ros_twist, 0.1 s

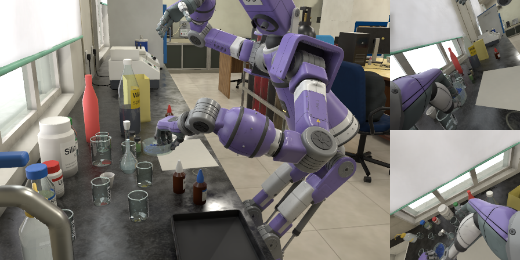R 459 -52 1266, 17 80 -57, 86 -41 -32, 96, tips 15 -12 123, 21 106 124, 4 106 125, -13 107 122. L 500 233 925, 9 -40 -91, -64 68 -36, 0, tips 17 -39 124, 21 -54 126, 5 -48 122, -13 -51 122. Camera 591 1204 1302, -16 -93 -32, -99 16 2

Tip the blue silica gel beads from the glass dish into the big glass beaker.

right_twist: {linear: {x: 0.000, y: 0.000, z: 0.000}, angular: {x: 0.00, y: 0.00, z: 0.00}}
right_gripper: {position: 0.096}
right_thumb: {thumb_x: 0.000, thumb_y: 0.000, thumb_z: 0.000}
right_index: {index_x: 0.000, index_y: 0.000, index_z: 0.000}
right_middle: {middle_x: 0.000, middle_y: 0.000, middle_z: 0.000}
right_ring: {ring_x: 0.000, ring_y: 0.000, ring_z: 0.000}
left_twist: {linear: {x: 0.229, y: 0.027, z: 0.068}, angular: {x: 0.18, y: 0.01, z: -0.06}}
left_gripper: {position: 0.000}
left_thumb: {thumb_x: 0.000, thumb_y: 0.000, thumb_z: 0.000}
left_index: {index_x: 0.000, index_y: 0.000, index_z: 0.000}
left_middle: {middle_x: 0.000, middle_y: 0.000, middle_z: 0.000}
left_ring: {ring_x: 0.000, ring_y: 0.000, ring_z: 0.000}
